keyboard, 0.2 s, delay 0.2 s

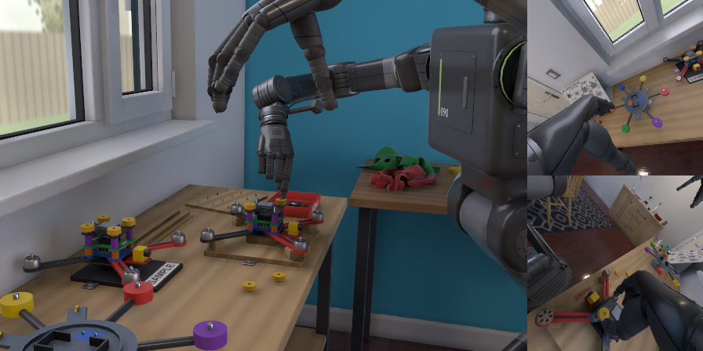R 45 305 1165, 0 100 0, 9 0 -100, 29, tips 15 16 124, 14 77 127, 6 43 72, -10 41 64, -21 39 59. L 14 57 596, 0 100 0, 100 0 8, 96, tips 15 12 123, 21 -106 124, 4 -106 125, -13 -107 122, -28 -104 102. Camera 1194, 0 23 97, 100 -2 0

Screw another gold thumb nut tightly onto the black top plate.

R> a15 f6 s53 e4 x4 ring 0 -1 1 L> a1 f1 s1
